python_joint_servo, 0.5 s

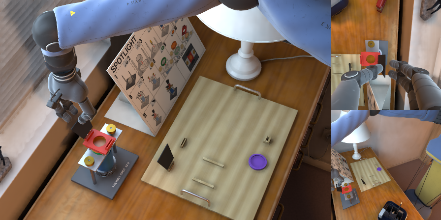R joints 94 25 -114 60 -73 14 132, 981 -273 1017, -1 0 -100, 99 -10 -1, 15, tips 0 -19 176, 15 18 178, -15 18 178. Torso joints 859. Base. Camera 406 408 2222, 24 -53 -81, -92 -39 -1
arm.servo_j([1.649, 0.429, -1.985, 1.040, -1.275, 0.250, 2.308])
arm.gripper.move(0.015)
arm.move_thumb(0.000, -0.019, 0.176)
arm.move_index(0.015, 0.018, 0.178)
arm.move_middle(-0.015, 0.018, 0.178)
torso.move(0.859)
base.move(0.000, 0.000, 0.000)

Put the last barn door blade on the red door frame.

arm.servo_j([1.683, 0.603, -1.991, 1.354, -1.247, 0.171, 2.410])
arm.gripper.move(0.018)
arm.move_thumb(0.000, -0.021, 0.176)
arm.move_index(0.015, 0.019, 0.178)
arm.move_middle(-0.015, 0.020, 0.178)
torso.move(0.855)
